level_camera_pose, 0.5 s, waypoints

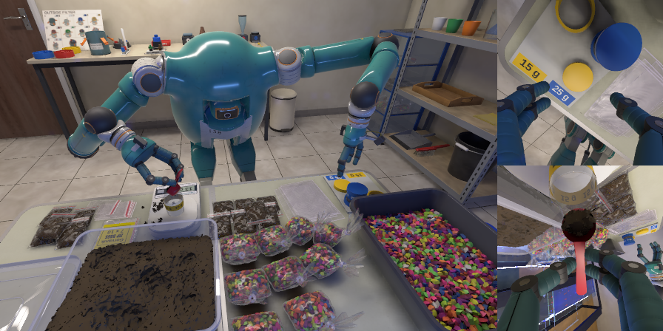R -194 406 537, 77 56 -30, 43 -10 90, 8, tips 0 -13 144, 12 13 147, -12 13 146. L 315 479 698, -1 100 -1, -63 -1 -77, 78, tips 0 48 145, 12 -47 147, -12 -47 146. Base. Camera 576, 0 56 83, 100 1 0
R451602384577556470543490590008t500500500i500500500m500500500 L579620424499600499437499423078t500500500i500500500m500500500 B500500500

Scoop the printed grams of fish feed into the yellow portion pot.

R444602388593504463537491592000t500522488i500482492m500479490 L580620425500600499436499423078
